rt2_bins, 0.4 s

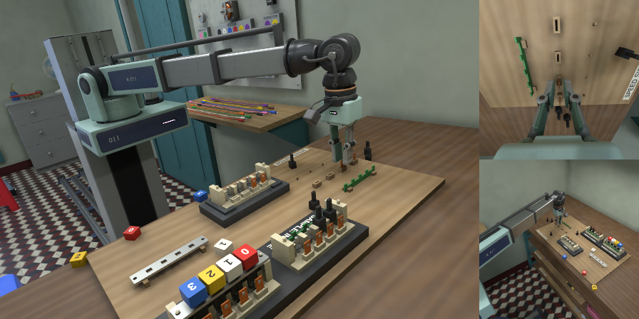R 799 245 50, 0 0 -100, -100 0 0, 16. Base. Camera 1196 -319 352, -76 53 -38, 62 77 -15

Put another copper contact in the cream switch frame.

0 128 128 128 128 128 128 255 128 128 128
